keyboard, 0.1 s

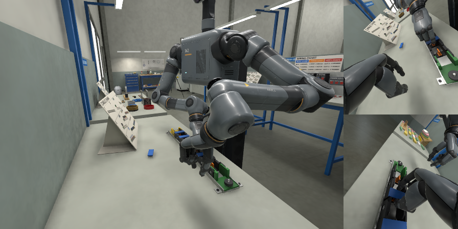R 126 361 660, 1 100 -2, 8 -2 -100, 12, tips 16 26 123, 25 65 125, 6 45 64, -14 43 56. L 66 290 438, -3 100 3, 62 4 -78, 12, tips 17 -26 123, 25 -66 125, 6 -44 75, -13 -40 67. Base. Camera 410, -1 27 96, 100 3 0

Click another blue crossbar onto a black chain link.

R> d1 r8 z3 thumb 0 -2 0
